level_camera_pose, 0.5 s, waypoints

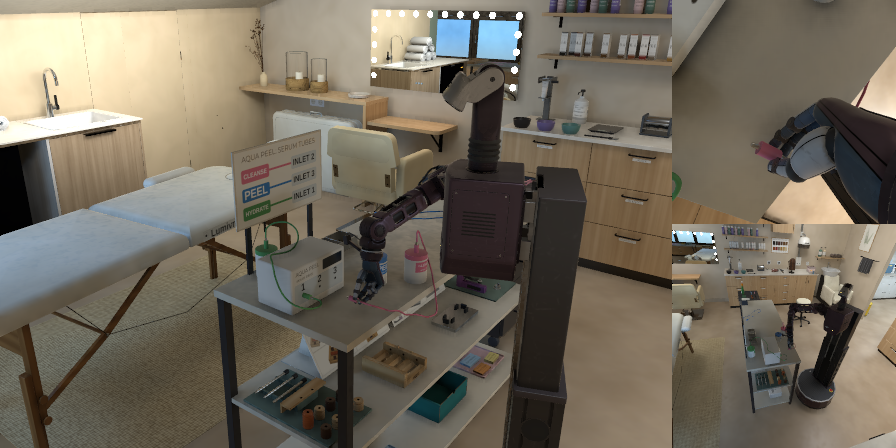R 59 803 1527, -48 64 -60, 51 76 41, 8, tips 11 26 105, 21 47 106, 5 46 106, -8 36 47, -18 35 42. Base. Camera 1713, 0 35 94, 100 0 0
R515701632452564440551576541008t500500500i500500500m500500500r500500500l500500500 B500500500

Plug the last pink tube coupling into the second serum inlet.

R512701633452565441552575540000t503517495i497491496m499492496l500499501
